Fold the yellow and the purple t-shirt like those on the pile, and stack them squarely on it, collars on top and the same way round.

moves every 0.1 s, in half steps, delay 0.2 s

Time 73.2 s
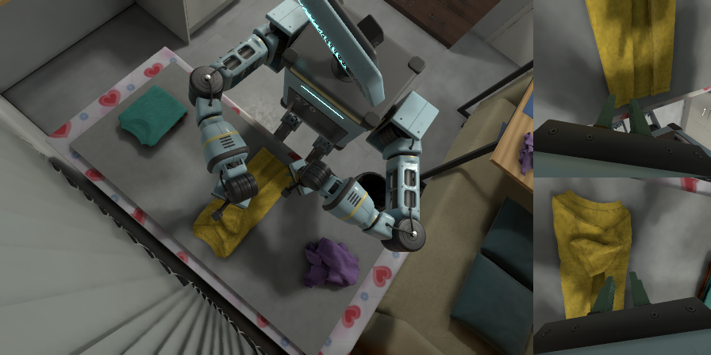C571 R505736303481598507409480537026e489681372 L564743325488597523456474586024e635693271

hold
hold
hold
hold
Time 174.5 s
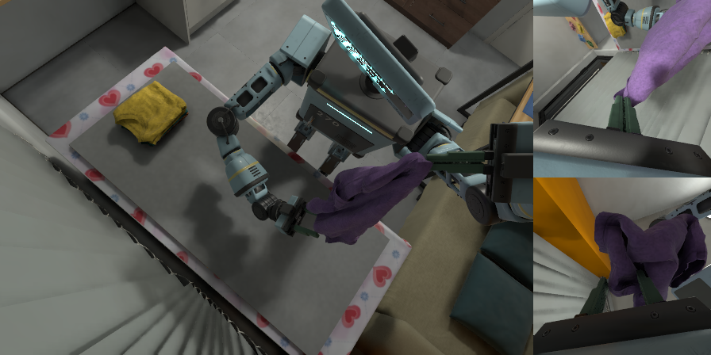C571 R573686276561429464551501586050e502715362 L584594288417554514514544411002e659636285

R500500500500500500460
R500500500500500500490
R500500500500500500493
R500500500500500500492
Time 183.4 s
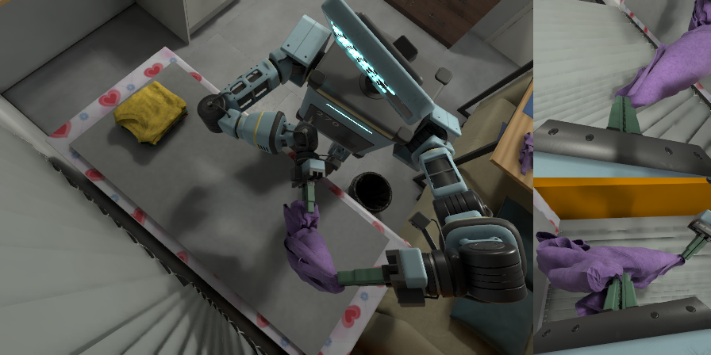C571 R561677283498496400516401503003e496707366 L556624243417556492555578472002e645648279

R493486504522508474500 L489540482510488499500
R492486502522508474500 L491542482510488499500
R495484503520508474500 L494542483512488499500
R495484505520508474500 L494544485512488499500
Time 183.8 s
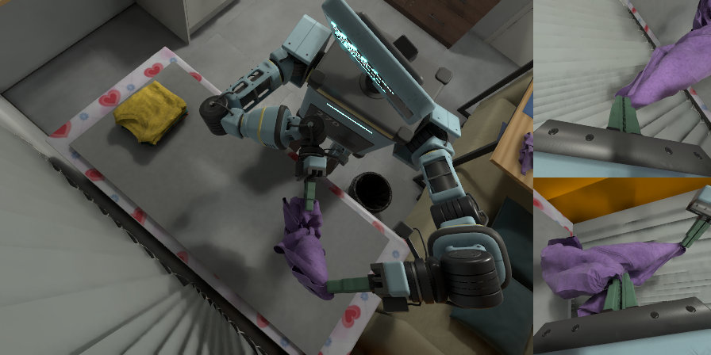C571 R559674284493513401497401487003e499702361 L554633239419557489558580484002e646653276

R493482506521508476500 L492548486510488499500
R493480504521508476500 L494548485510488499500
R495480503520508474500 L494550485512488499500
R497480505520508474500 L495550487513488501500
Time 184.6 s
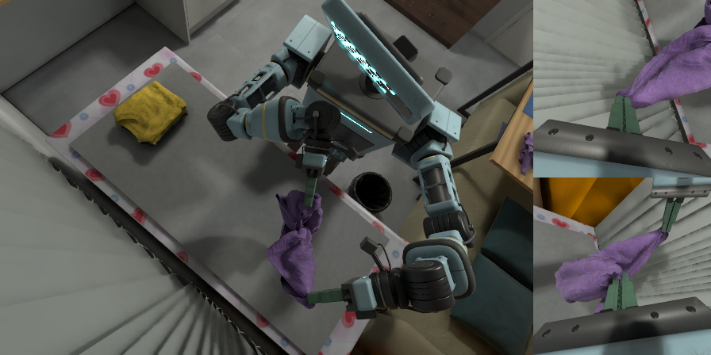C571 R557666286493545411458418461003e506692353 L551653232422560485560580508002e649665270

R499492502506502492500e501484502 L499516498504496499500
hold
hold
L500502500
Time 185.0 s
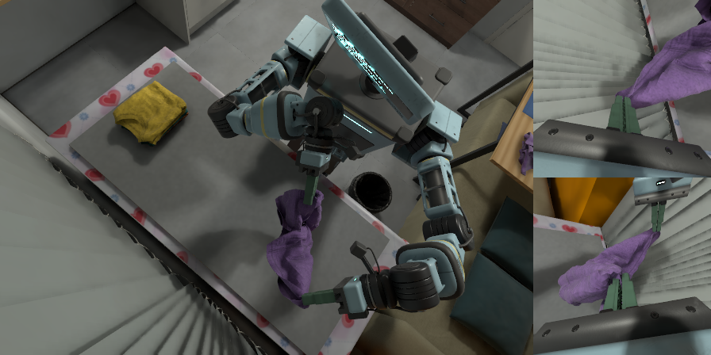C571 R556663286496553416448427456003e506686353 L551660231422561483559579515002e651668269

hold
hold
hold
hold
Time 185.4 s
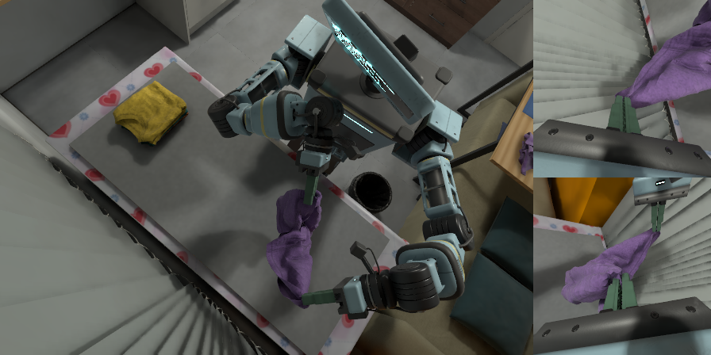C571 R556663286496553416448427456003e506686353 L551660231423561484559579515002e651668269

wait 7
R498486501502500499500e495476505 L508508498500500500538
R496472501505500497500e491454513 L517514495502500499500
R495460505507498496500e490442517 L530516494508500500500
R496456509507498496500e492444519 L534512497517500502500
R495460512507498496500e497456513 L538514496523500500500
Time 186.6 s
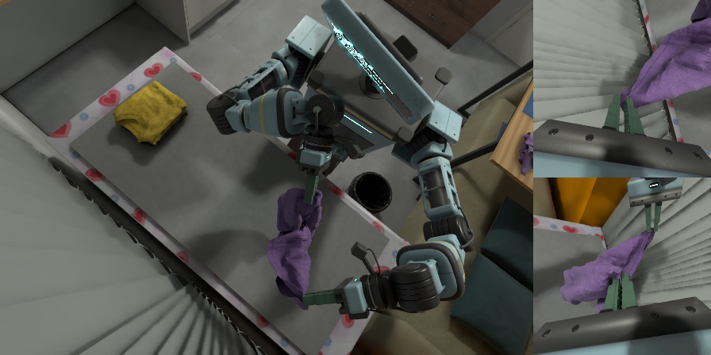C571 R556660286497555417447428455003e505682354 L552662231423561484560579515016e653669268

R497460511507498496500e500454515 L539506498525502500500
R495468512509498496500e495456520 L539506500527502499500
R498466515507498496500e498460517 L540502504527502501500
R498472515507498496500e500466515 L538506505527502501500
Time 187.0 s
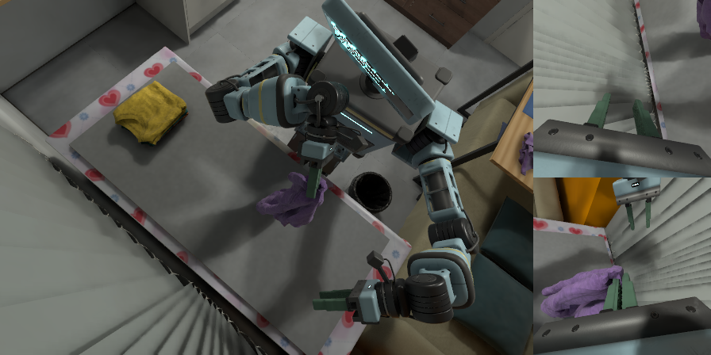C571 R555652288500560420446432450003e504671358 L560664230422563493559576526040e658671267

R500472515507496496500e501460518 L539504506525502500500
R498474515509498496500e500468516 L535504509525502500500
R498472517507498496500e506472509 L535500514527502499500
R500478516507498496500e503474512 L531506517527502499500
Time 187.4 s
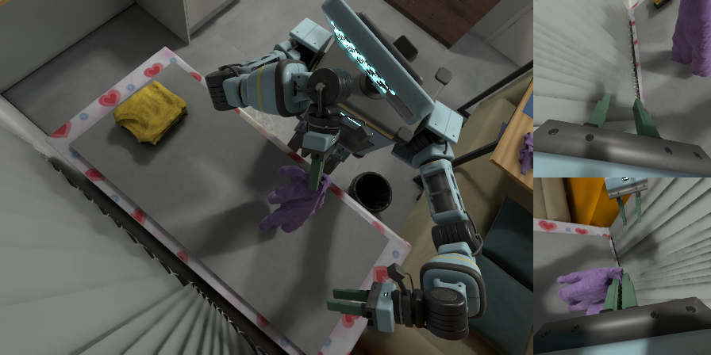C571 R554645292503564423445437445003e504663362 L568665231422562507559570540040e662673266

R500474515507498496500e503466518 L528502520527502501500
R497476513507498496500e504472514 L525508525527502499500
R500472515507496496500e506476509 L522504529525502500500
R499476513507498496500 L523514531527502499500
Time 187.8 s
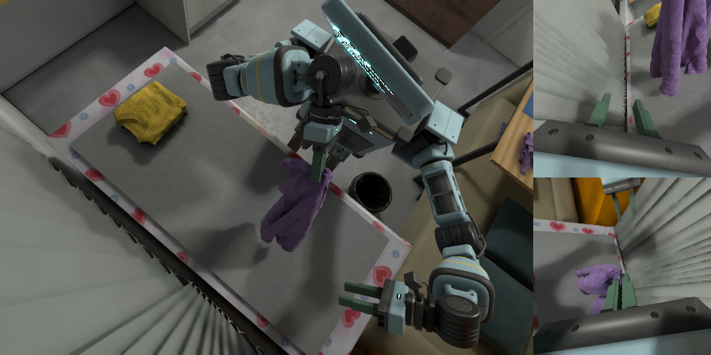C571 R554640295506569427444442441003e504656365 L575666235422560520560561553040e666676266

R499474511507498496500e509472512 L523514533527502501500
R499478511507498496500e508470514 L524520537527502501500
R499476511505498497500e508472514 L525518539527502501500
R499474513505498497500e509474512 L527520541527502501500
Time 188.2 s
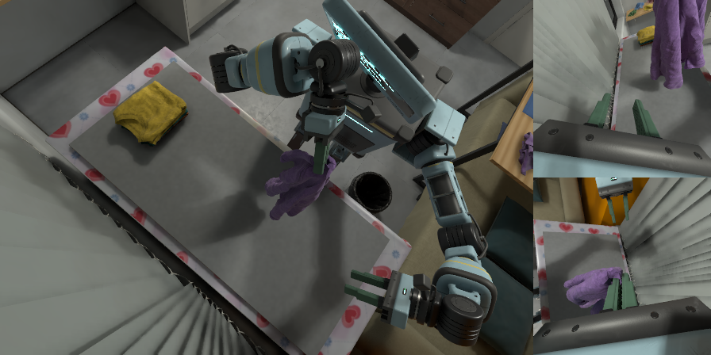C571 R554634298509572431444447437003e506651367 L580668241422554531560549563040e672680265

R499476511505498497500e507478513 L528522542525502500500
R499478511505498497500e509476512 L526526545525502500500
R498480509507498496500e511478510 L525530547527502501500
R501478510e512482505 L525530549527502501500
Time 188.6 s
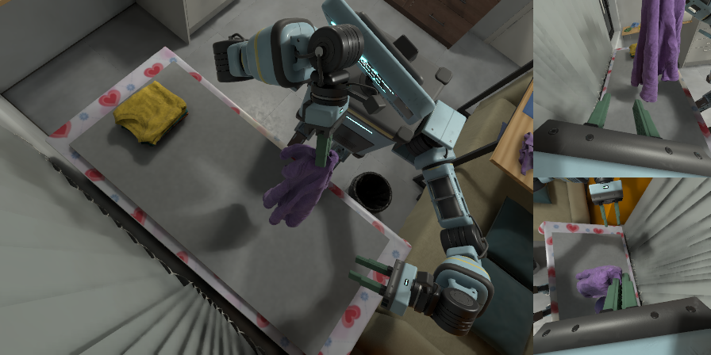C571 R554629300512575435443451433003e508645370 L586672250422547542560537571040e680688266

R501480510506498498500e513482503 L525526549525502500500
R498486507506500498500 L521526542520502499500
R499488504503500497500 L514516531515502500500
R499496502 L506512515508502500500
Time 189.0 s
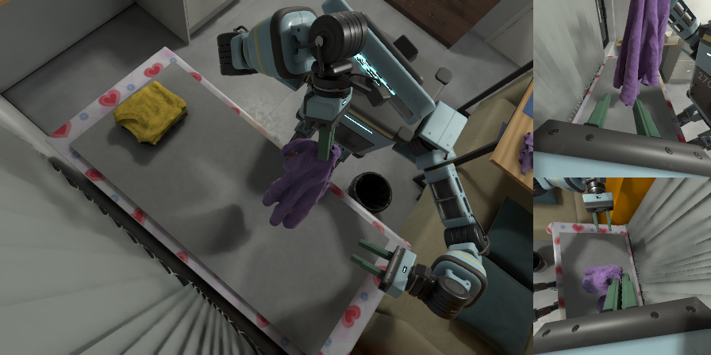C571 R554625302515577438443456431003e510641371 L591679261422538551561523576040e691695268

L501502504
R500498500
hold
hold
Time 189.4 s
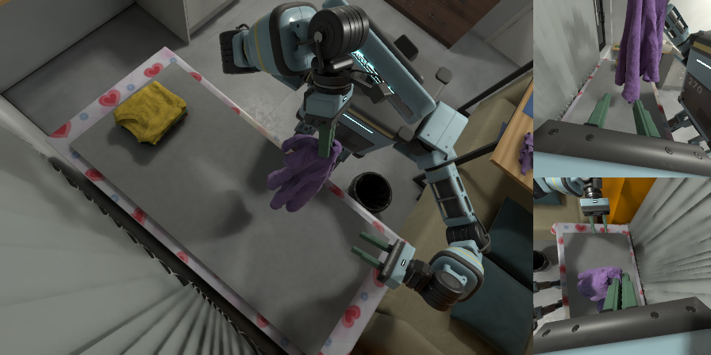C571 R553623303516578440443457430003e511640371 L593681265423534554561517577040e694698270

hold
hold
hold
hold
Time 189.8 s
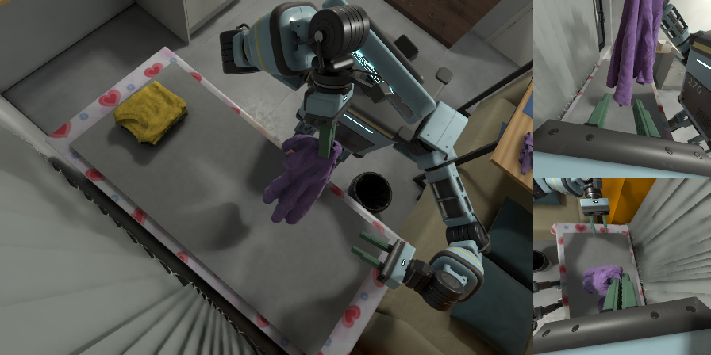C571 R554623303516578440443457430003e511640371 L593681265423534554562517577040e694698269

hold
hold
hold
hold
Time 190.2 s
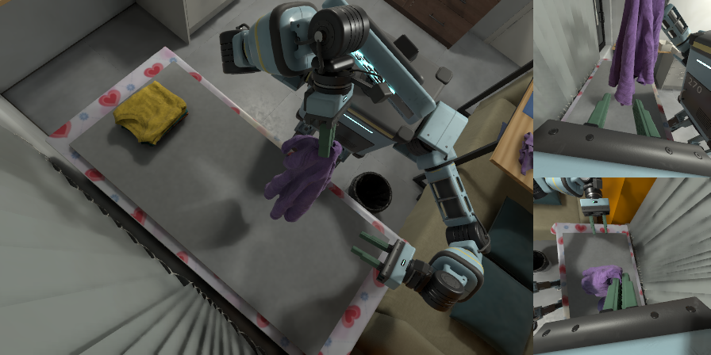C571 R554623303516578440443457430003e511640371 L593681265423534554562517577040e694698269

hold
hold
hold
hold
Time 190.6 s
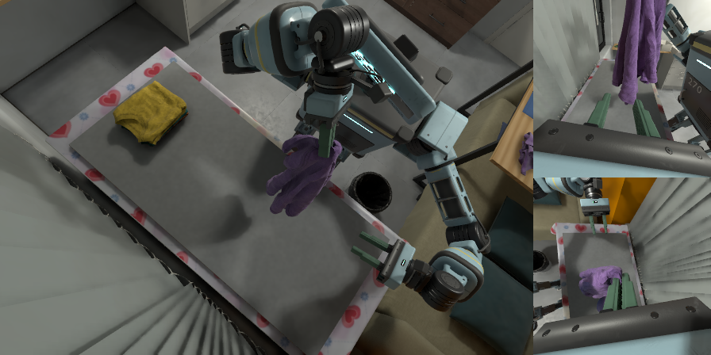C571 R553623303516578440443457430003e511640371 L593681265423534554562517577040e694698269

hold
hold
hold
hold
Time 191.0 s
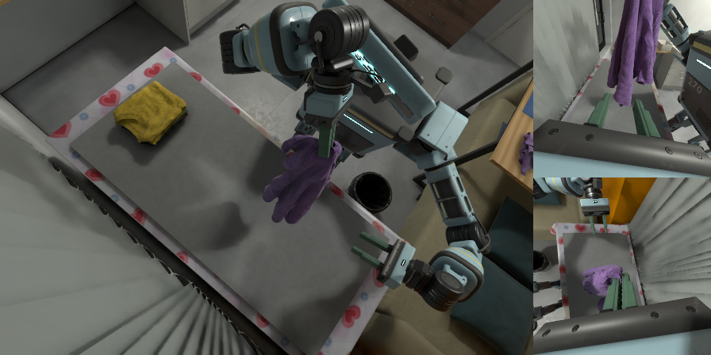C571 R553623303516578440443457430003e511640371 L593681265423534554562517577040e694698269

hold
hold
hold
hold
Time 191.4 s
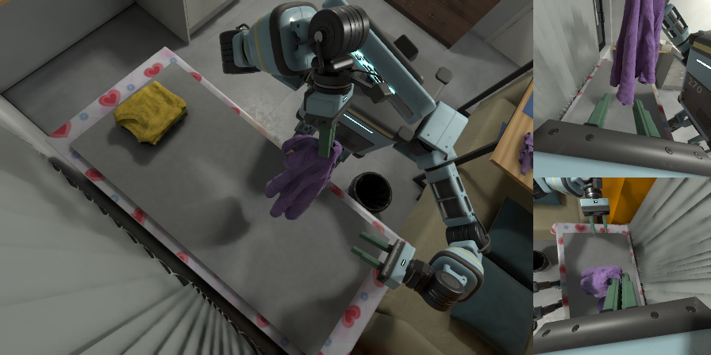C571 R553623303516578440443457430003e511640371 L593681265423534554562517577040e694698269

hold
hold
hold
hold
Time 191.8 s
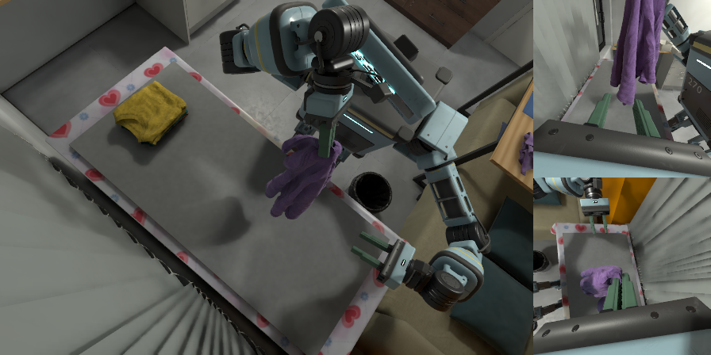C571 R553623303516578440443457430003e511640371 L593681265423534554562517577040e694698269

hold
hold
hold
hold
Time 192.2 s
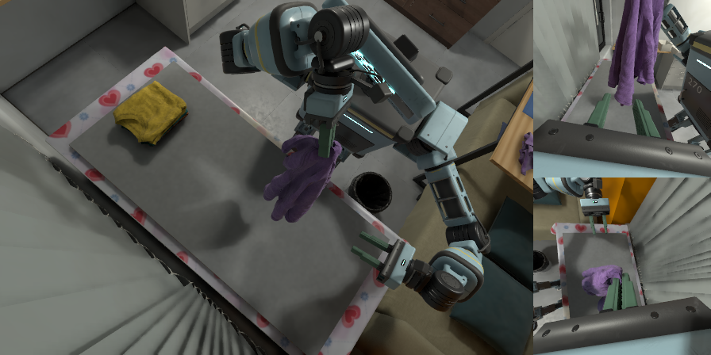C571 R553623303516578440443457430003e511640371 L593681265423534554562517577040e694698269

hold
hold
hold
hold
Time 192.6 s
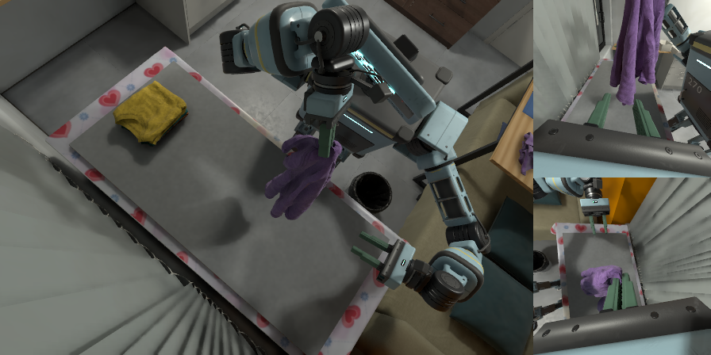C571 R553623303516578440443457430003e511640371 L593681265423534554562517577040e694698269

hold
hold
hold
hold
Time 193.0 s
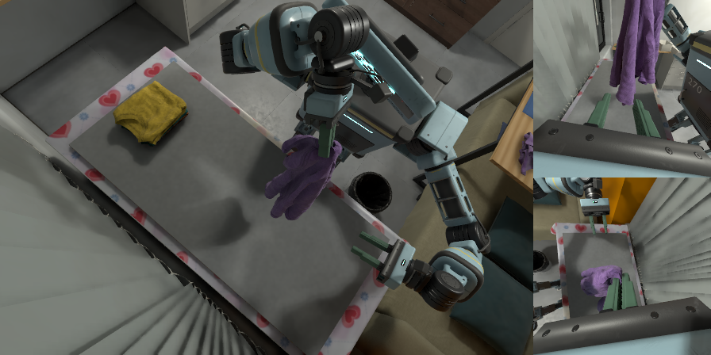C571 R553623303516578440443457430003e511640371 L593681265423534554562517577040e694698269

hold
hold
hold
hold
hold
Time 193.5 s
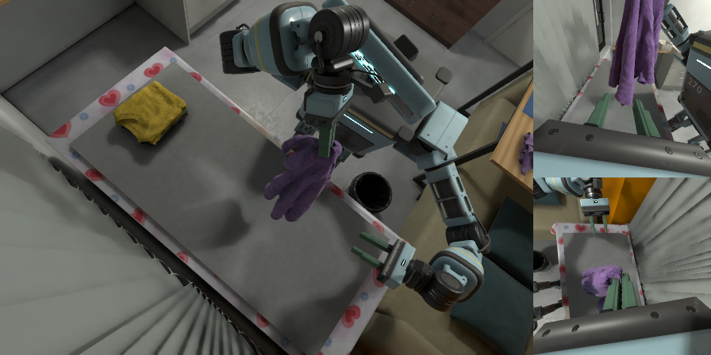C571 R553623303516578440443457430003e511640371 L593681265423534554562517577040e694698269

hold
hold
hold
hold
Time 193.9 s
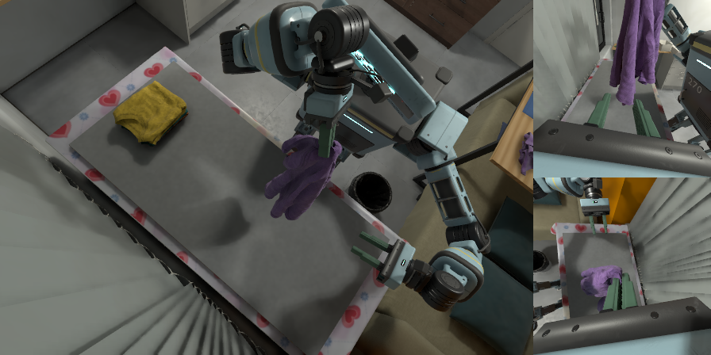C571 R553623303516578440443457430003e511640371 L593681265423534554562517577040e694698269

R498502499501504498500 L499502502502498499500
R497504495502510493500 L498502507502494499500
R493508489505516486500 L495502512504490499500
R492510486506522484500 L493502514504488499500
R492512486506524482500 L493504514503486497500
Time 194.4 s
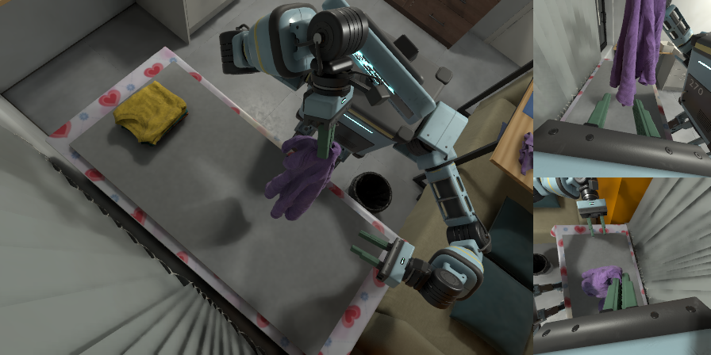C571 R553624302516578440438460432003e511640371 L593681266422534552559516579040e695698270

R492510486504524483500 L494502516503486497500
R490510486504524483500 L494502516504486499500
R490510486504522483500 L494502516504488499500
R492510486504522483500 L491504515503488497500
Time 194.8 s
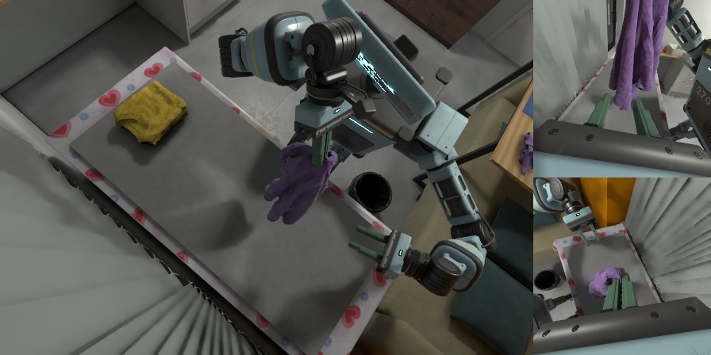C571 R551626299515579440423472443003e511642370 L591682269417534545551513585040e699698271

R490510486506524482500 L491504515503486497500
R490510486506524482500 L493504514503486497500
R492510486504524483500 L493502514503486497500
R492510486504522484500 L493502514503486497500
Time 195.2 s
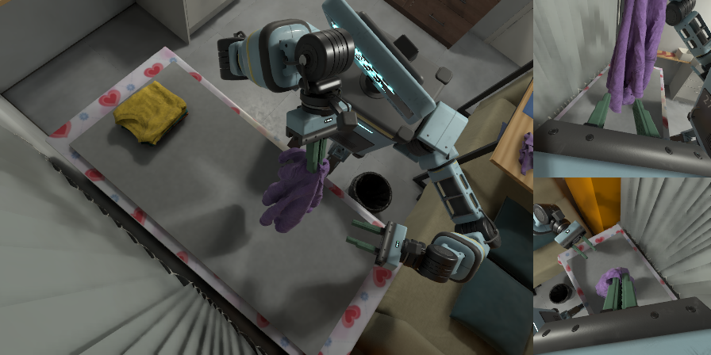C571 R549629296516579440411485457003e510643369 L589682272414534537543510590040e702697273

R492510486504522484500 L494504516504486499500
R492512486506524482500 L494504516504486499500
R492510486506524482500e496502501 L493504514503488497500e511484503
R490510486504522483500 L493504514503488497500
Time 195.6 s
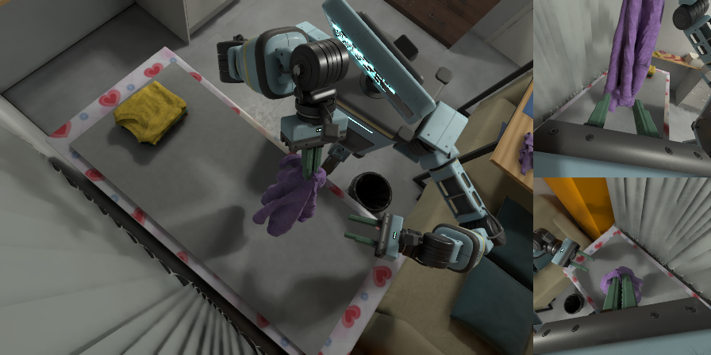C571 R547631293515579440404498472003e510645368 L588683275411535529533507594040e705695274

R491510488504524483500 L493502514503486497500
R490510486504524483500 L494504516503486497500
R492510486504524483500 L496502516504486499500
R492510486506522482500 L495504514506488498500
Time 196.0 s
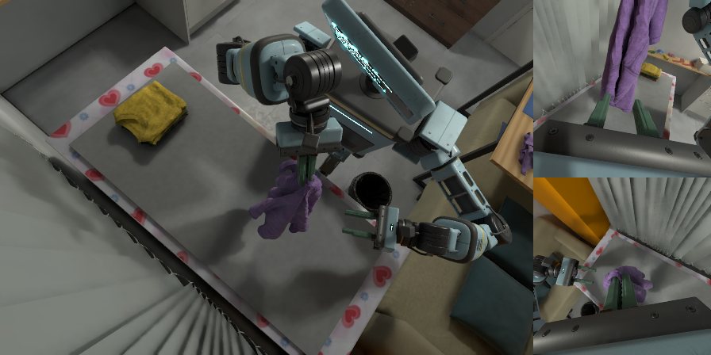C571 R545633290516579440401512490003e509646368 L586684279409536521524504597040e707693275

R492510486506522484500 L493502514503488497500
R493508489503518487500 L495502512503490497500
R496506493501514489500 L496502509502492499500
R497502497
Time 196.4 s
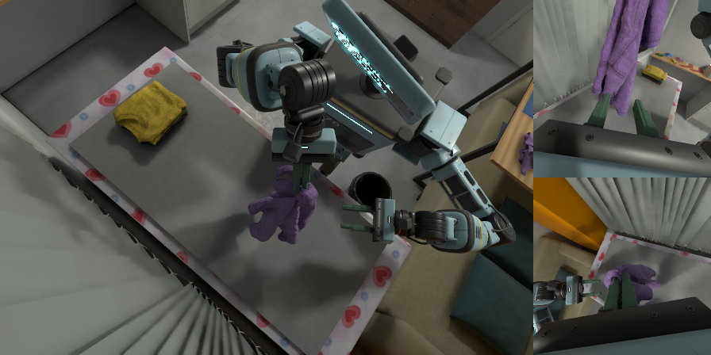C571 R544635286516579441403524507003e509647367 L585684282408537513514501599040e708691275

hold
hold
L500500500
hold
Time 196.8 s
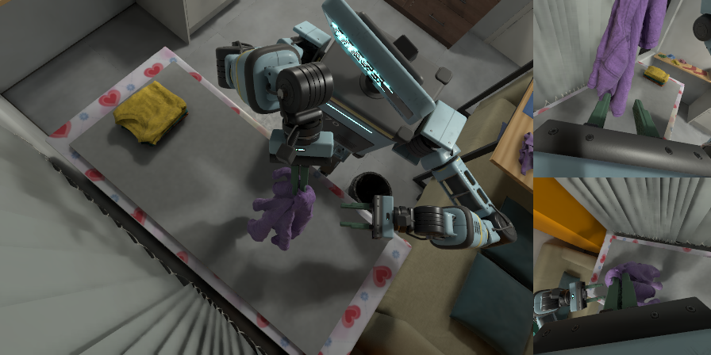C571 R543636286516579440405528511003e509647366 L585684282408537511512500599040e708690276

hold
R500500500
hold
hold
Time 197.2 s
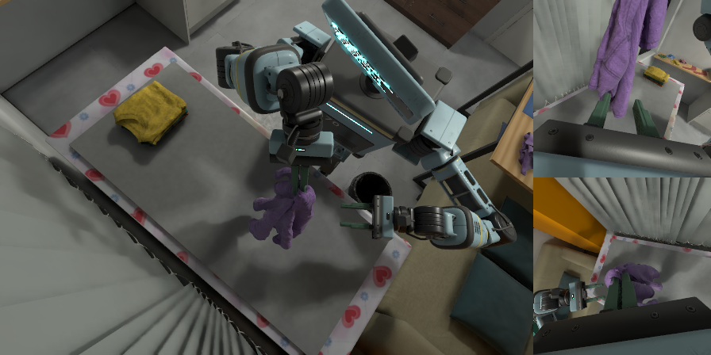C571 R543636286516579440405528511003e509648366 L585684282408537511512500599040e708690276

hold
hold
hold
hold
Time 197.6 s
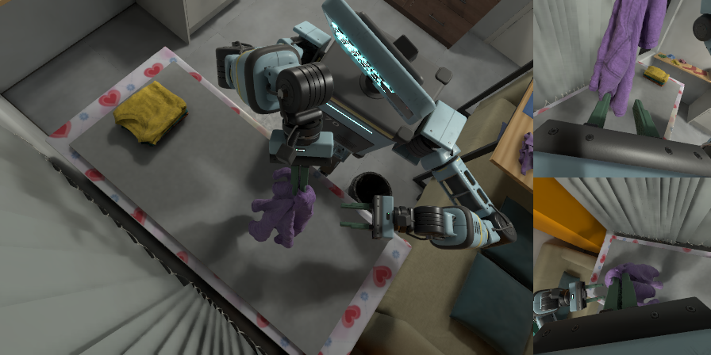C571 R543636286516579440405528511003e509648366 L585684282408537511512500599040e708690276

hold
hold
hold
hold
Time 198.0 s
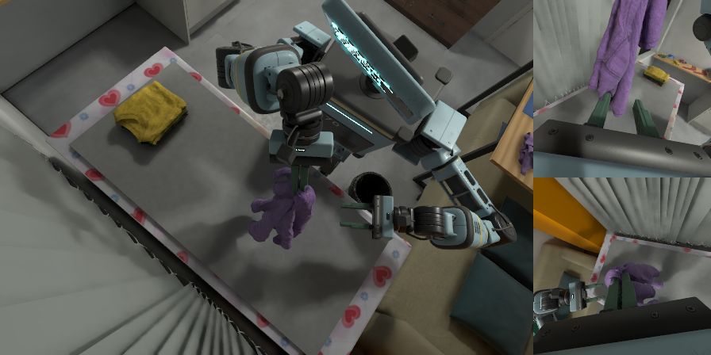C571 R543636286516579440405528511003e509648366 L585684282408537511512500599040e708690276

hold
hold
L501500498500500500497
L501500489501506502500
